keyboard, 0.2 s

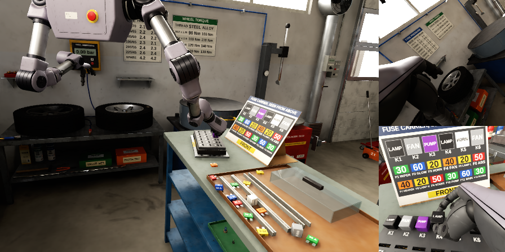R 175 408 1247, 0 79 62, 99 10 -13, 11, tips 15 29 124, 22 65 125, 5 45 62, -12 43 56, -28 40 51. L -625 198 1538, 0 88 48, -24 46 -85, 96, tips 15 12 123, 26 -105 124, 5 -106 125, -16 -106 122, -40 -102 103. Base. Camera 508, 2 29 96, 100 -5 0

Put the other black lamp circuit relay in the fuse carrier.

R> f5 x11
